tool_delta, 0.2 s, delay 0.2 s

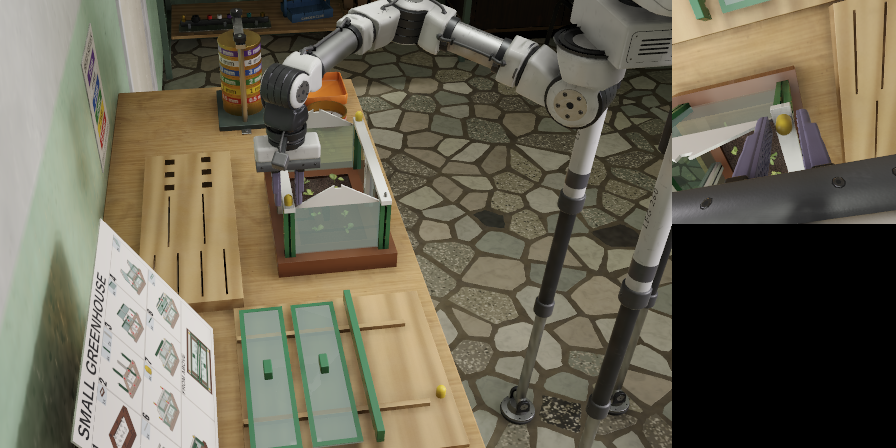R -76 843 1177, 0 100 0, -99 0 -16, 26. Base. Camera 1013, 1 61 79, 100 -1 0

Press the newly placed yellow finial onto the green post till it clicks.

R500500500500500500474
